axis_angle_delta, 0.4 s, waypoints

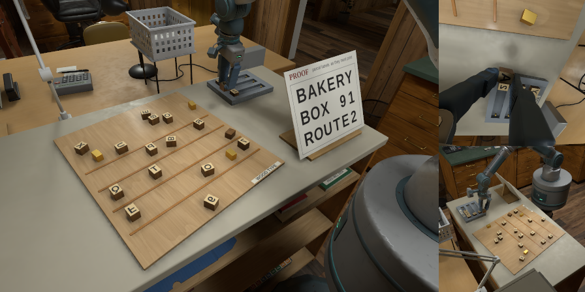R 699 -127 86, 13 -6 -99, 96 -24 14, 26. Base. Camera 140 489 514, 51 -55 -66, -72 -70 3

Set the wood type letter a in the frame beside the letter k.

position: 5.6 -10.9 -0.5; rotation: -0.36 -0.33 0.87 1.5; gripper: 1.8
base: 0.0 0.0 0.0
